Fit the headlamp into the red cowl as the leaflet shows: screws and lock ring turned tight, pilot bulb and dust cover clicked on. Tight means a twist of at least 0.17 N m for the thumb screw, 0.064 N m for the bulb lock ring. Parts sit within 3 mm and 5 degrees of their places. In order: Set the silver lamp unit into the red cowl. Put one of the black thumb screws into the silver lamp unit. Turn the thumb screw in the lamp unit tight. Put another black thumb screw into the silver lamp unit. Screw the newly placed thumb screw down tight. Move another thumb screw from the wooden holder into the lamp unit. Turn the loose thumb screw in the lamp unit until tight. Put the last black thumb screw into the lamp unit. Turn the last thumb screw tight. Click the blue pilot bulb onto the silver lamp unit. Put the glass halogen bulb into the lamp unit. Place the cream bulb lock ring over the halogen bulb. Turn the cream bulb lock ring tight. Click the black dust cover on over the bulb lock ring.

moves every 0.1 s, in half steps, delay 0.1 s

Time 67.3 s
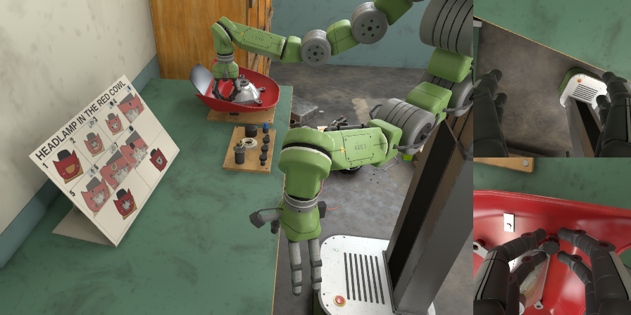C538 R484671556500600500401500488014t518485646i518515647m482515647r482484647e559617539 L521656364500600500481500598126t518574647i518426647m482426647r482574647e581610410

R503486502500388500500
R503494502501388498500
R505498503501388498500
R505500503500388500500
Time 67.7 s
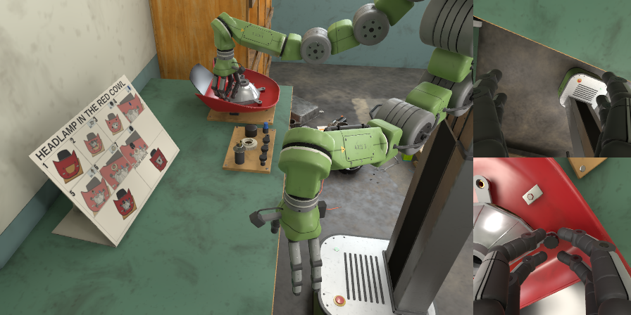C538 R484668556500600500439500421014t518485646i518515647m482515647r482485647e559616539 L522655364500600500481500598126t518574647i518426647m482426647r482574647e581610410

R502498504499388502500t500494500i500505500m500506500r500494500
R502498504500388500500t500492500i500508500m500508500r500492500
R503498502500390500500
R502498501500388500500
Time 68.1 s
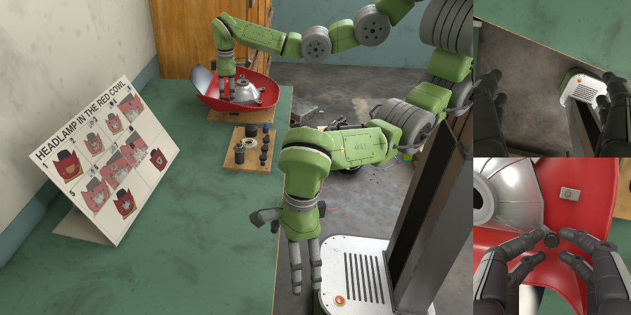C538 R484668556500600500514500401022t518481646i518518647m482518647r482481647e559614540 L521655364500600500481500598126t518574647i518426647m482426647r482574647e581610410

R500500500502388501500m500502500
R497498493502388501500
R498498487500390500500
R501498484500390500500
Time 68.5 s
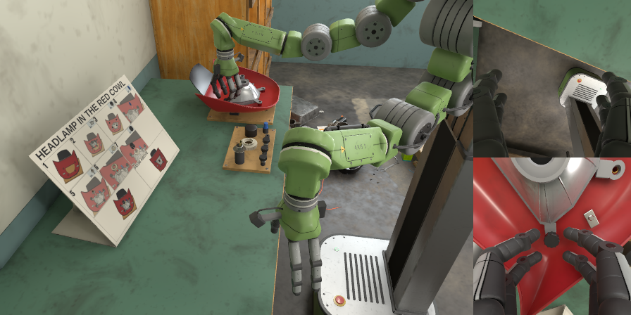C538 R484668556500600500581500441030t518477646i518523647m482523647r482477647e559613539 L521655364500600500481500598126t518574647i518426647m482426647r482574647e581610410

R508500484500388500500
R514498485500388500500
R515504491500412500500
R509514496499454502500
